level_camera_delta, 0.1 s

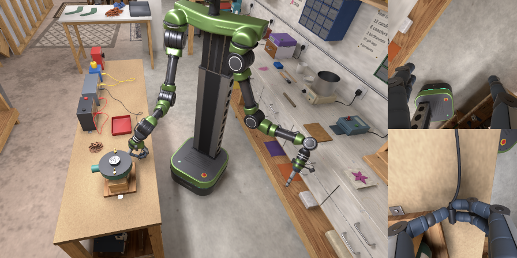R -275 1104 852, 6 100 -6, 98 -5 20, 6, tips 0 -14 127, 12 8 130, -12 11 130. L 647 1124 754, 1 100 -9, -66 -7 -75, 126, tips 0 75 145, 12 -74 147, -12 -74 147. Base. Camera 1972, 3 70 71, 100 -5 0

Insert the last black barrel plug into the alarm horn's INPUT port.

R499465510494500504494t500509495i500492495m500491495 B500500500
